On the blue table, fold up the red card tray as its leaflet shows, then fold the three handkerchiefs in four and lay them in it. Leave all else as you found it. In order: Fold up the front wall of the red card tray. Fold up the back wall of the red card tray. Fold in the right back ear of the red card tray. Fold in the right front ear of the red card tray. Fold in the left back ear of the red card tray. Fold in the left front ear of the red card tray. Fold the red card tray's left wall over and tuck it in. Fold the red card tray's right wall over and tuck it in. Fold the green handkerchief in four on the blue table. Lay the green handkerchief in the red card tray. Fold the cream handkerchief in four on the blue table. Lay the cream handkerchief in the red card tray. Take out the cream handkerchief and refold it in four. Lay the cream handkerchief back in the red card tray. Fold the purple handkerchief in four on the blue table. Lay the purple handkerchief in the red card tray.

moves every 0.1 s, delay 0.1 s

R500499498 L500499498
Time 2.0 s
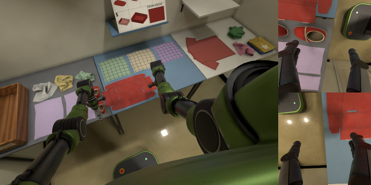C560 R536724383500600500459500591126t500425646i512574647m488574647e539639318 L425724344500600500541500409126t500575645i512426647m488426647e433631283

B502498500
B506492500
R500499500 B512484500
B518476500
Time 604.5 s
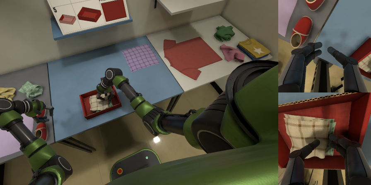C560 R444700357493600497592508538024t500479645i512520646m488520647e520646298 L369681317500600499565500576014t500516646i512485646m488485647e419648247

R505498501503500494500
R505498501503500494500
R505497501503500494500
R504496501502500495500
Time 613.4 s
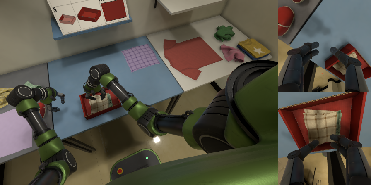C560 R436682351500600500596500527030t500476645i512523646m488523647e515645297 L382680336500600499544501590030t500524646i512477646m488477647e424647253

R517499527501520500500 L522501522501491500500
R516499527501520500500 L522500523500492500500
R516500527501519500500 L522501522500492500500
R516499528500519500500 L522501522500492500500
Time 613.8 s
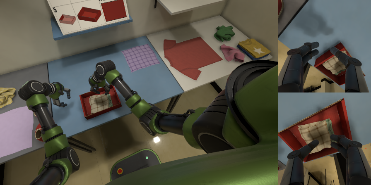C560 R441682359500600500600500506030t500476645i512523646m488523647e517645298 L389681344500600500535500593030t500524646i512477646m488477647e425647255

R516499528500519500500 L522501522501492500500
R516499527500520500500 L522500522501492501500
R516499526501520500500 L522500522501492501500
R516499527501519500500 L522500522500492500500
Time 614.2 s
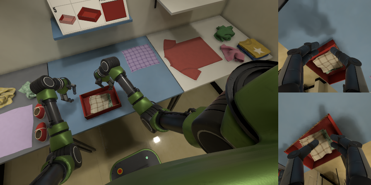C560 R447682370500600499598500479030t500476645i512523646m488523647e518644301 L397682353500600500525500597030t500524646i512477646m488477647e428645259

R516499527501519500500 L522501522500492500500
R516499527500519500500 L522501522500492500500
R516499527500519500500 L521501522501492500500
R515499525501518500500 L520501520501492500500
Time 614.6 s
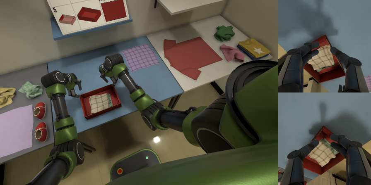C560 R453682380500600499590500457030t500476645i512523646m488523647e519643305 L405682361500600499515501599030t500524646i512477646m488477647e431644264

R513500522501516500500 L518500518501493500500
R510499516501512500500 L514499514500495500500
R507499511501509500500 L510499509500497500500
R504499506 L505500505
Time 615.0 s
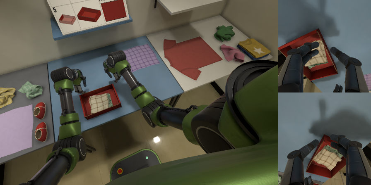C560 R457682388499600500581500442030t500476645i512523646m488523647e519642307 L410683367500600500507500600030t500524646i512477646m488477647e432642267

L503499502501499500500
R501499500 L501499500
hold
hold
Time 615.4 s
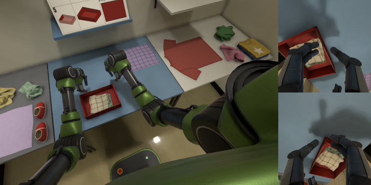C560 R457682389500600500579501439030t500476645i512523646m488523647e519642307 L411683368500600500506500600030t500524646i512477646m488477647e433642268

hold
hold
R500499498 L499500498
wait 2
R500499499
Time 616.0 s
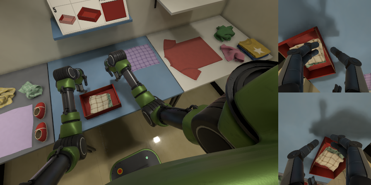C560 R457682389500600500579501439030t500476645i512523646m488523647e519642307 L411683368500600500506500600030t500524646i512477646m488477647e432642267

hold
hold
B501498500
B503492500
L501499500 B506483500
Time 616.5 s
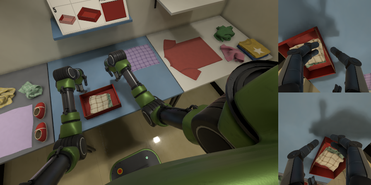C560 R458682389500600501579501439030t500476645i512523646m488523647e520642308 L411683368500600500506499600030t500524646i512477646m488477647e433642268

R502500501499500500500 B509473500
B513465500
B516458500
B518451500
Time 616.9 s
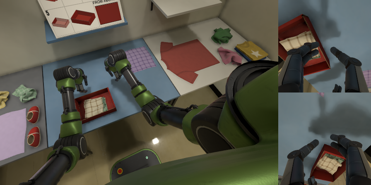C560 R457682389500600500579500439030t500476645i512523646m488523647e519641308 L411683368500600500506500600030t500524646i512477646m488477647e433642268

B519445500
B521441500
B522439500
B523437500
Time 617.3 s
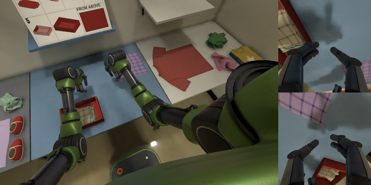C560 R457682389500600500579500439030t500476645i512523646m488523647e516642305 L411683368500600500506500600030t500524646i512477646m488477647e430642265

B523436500
B523437500
B522440500
B521444500
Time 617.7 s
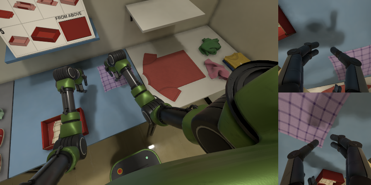C560 R457682389500600500579500439030t500476645i512523646m488523647e516641304 L411683368500600500506500600030t500524646i512477646m488477647e430642265

L499499498500500500500 B519448500
B516454500
L499499498 B514461500
B511469500
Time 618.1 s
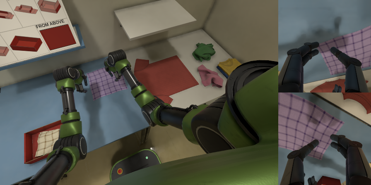C560 R457683388500600499579500439030t500476645i512523646m488523647e518642306 L410683367500600500506500600030t500524646i512477646m488477647e431642267

B508477500
B505486500
hold
hold
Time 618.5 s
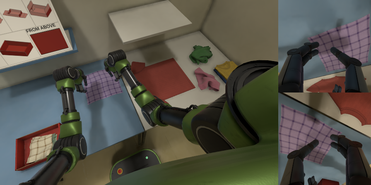C560 R456682388500600499579500439030t500476645i512523646m488523647e518642306 L410683367500600500506500600030t500524646i512477646m488477647e431642266

B500500500
R499501500 L499501501
R500505504500501500500 L500504505500499500500
R499510507500502500500 L498509508500498500500
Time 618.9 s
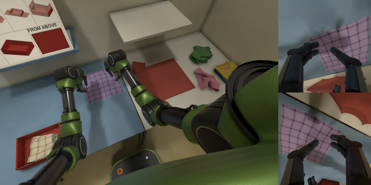C560 R457683389500600500579500439030t500476645i512523646m488523647e519642308 L411683368500600500506500600030t500524646i512477646m488477647e433642268

R497513509500504500500 L496512510500497500500
R495516510500504500500 L494516511500497500500
R494517512501505500500 L493518513500496500500
R494519513501505500500 L493519515501496500500
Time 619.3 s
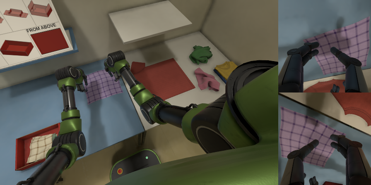C560 R455688392500600499577500436030t500476645i512523646m488523647e517640309 L409688372500600500503500600030t500524646i512477646m488477647e431640270

R495520513501505500500 L493519516501496500500
R495520514501505500500 L493519516501496500500
R495520513501505500500 L494519515500496500500
R495518512 L494518513
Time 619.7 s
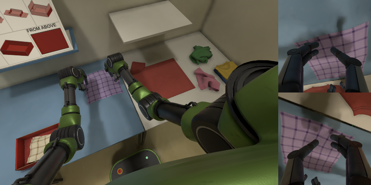C560 R453696398500600500572500431030t500476645i512523646m488523647e514636314 L406696378500600500497500600030t500524646i512477646m488477647e429635277

R495516509 L495516511
R496512507 L497513508
R498509505 L498509505
hold
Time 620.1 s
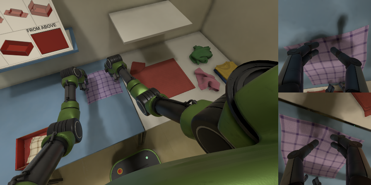C560 R452701401500600500571500430030t500476645i512523646m488523647e512633316 L405701382501600499496501600030t500524646i512477646m488477647e428632281

L500501500
hold
hold
R501501500 L501501500
R502503501 L501503501
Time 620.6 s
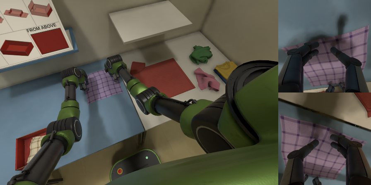C560 R451702402500600500571500430030t500476645i512523646m488523647e512633317 L404702382500600500496500600030t500524646i512477646m488477647e428631282

R503504502 L501504501
R503504502 L501505501
R503504501 L501504500
R502504500 L501504499
